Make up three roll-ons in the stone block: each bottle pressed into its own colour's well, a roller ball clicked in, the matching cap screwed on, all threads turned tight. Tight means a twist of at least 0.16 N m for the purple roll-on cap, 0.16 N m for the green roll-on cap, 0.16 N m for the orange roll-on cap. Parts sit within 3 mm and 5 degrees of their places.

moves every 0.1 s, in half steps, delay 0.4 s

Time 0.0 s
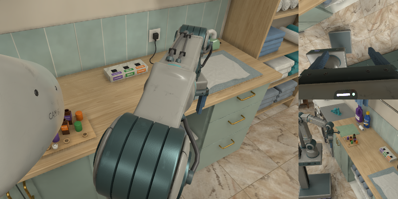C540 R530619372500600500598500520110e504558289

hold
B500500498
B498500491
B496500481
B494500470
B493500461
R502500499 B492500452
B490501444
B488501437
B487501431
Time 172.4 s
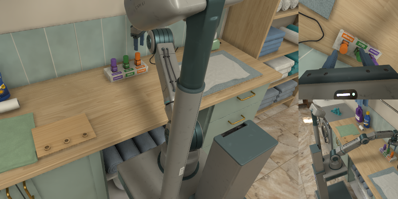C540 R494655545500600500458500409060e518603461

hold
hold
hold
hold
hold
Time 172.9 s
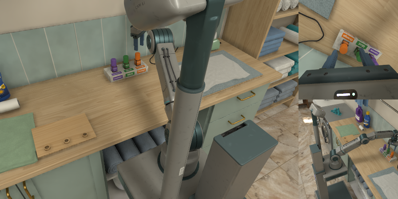C540 R494655545500600500458500409060e518603461

done
